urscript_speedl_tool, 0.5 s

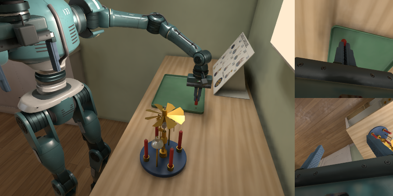R -265 194 415, 0 100 0, 56 0 83, 110. L 238 525 833, 0 100 0, -97 0 26, 4. Base. Camera 598, -1 53 85, 100 1 0

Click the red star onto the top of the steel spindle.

speedl(in_tool([0.000, 0.000, 0.000, 0.00, 0.00, 0.00]), a=5) # right
rq_move(0) # right
speedl(in_tool([0.187, 0.052, -0.137, 0.01, -0.01, 0.10]), a=5) # left
rq_move(255) # left
set_base([0.000, 0.000, 0.000])
